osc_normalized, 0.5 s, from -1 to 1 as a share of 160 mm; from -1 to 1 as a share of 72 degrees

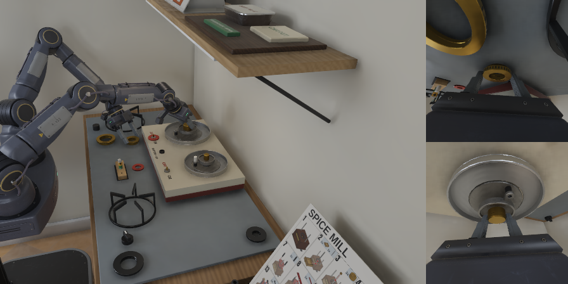R 724 134 128, 51 29 -81, -50 87 -1, 40. L 491 239 35, 38 -45 -81, 76 65 0, 63. Base. Camera 348 -1190 827, 31 81 -50, 94 -33 4

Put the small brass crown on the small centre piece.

[0.000, 0.000, 0.000, 0.000, 0.000, 0.000, 0.03, -0.001, 0.002, 0.037, 0.000, 0.000, 0.000, -0.04, 0.000, 0.000, 0.000]
